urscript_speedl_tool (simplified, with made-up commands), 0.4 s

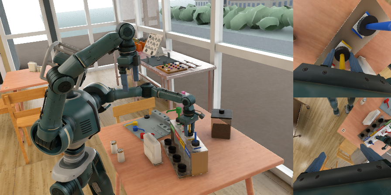R -92 337 976, 0 100 0, 30 0 95, 110. L 188 794 1315, 0 100 0, -79 0 -61, 43. Base. Camera 1804, -3 38 92, 100 8 0

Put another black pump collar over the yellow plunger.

right: speedl(in_tool([0.000, 0.000, 0.000, 0.00, 0.00, 0.00]), a=5)
right: rq_move(0)
left: speedl(in_tool([0.000, 0.000, 0.001, 0.01, 0.00, 1.70]), a=5)
left: rq_move(160)
set_base([0.000, 0.000, 0.000])
